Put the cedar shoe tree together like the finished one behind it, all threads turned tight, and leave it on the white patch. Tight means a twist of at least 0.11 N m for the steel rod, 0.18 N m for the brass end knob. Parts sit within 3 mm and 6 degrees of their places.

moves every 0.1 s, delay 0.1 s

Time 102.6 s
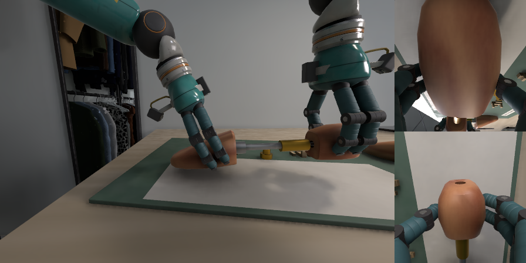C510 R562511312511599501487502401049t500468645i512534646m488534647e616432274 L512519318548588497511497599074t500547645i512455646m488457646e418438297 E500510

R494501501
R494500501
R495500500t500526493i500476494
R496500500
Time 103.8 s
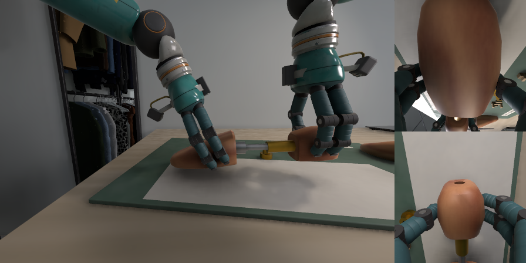C510 R553512313511599499486501401049t500467645i512533646m488533647e608431281 L512519318547588497511497599074t500547645i512455646m488457646e418438297 E500510

R478502502
R483502502499500500500
R488502501
R495503500500500501500 L500501500500500500500
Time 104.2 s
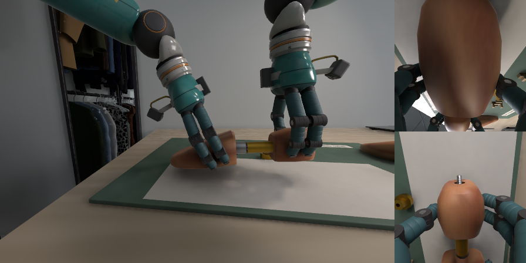C510 R545513314511599498486500401049t500467645i512533646m488533647e602431285 L512519318547588497511497599074t500547645i512455646m488457646e418438297 E500510

R499506500500500503500 L501503500499500501500
R501510500499500504500 L502506500499500503500
R501514500499500504500 L502508500499500504500
R500515500499500505500 L501509500499500504500
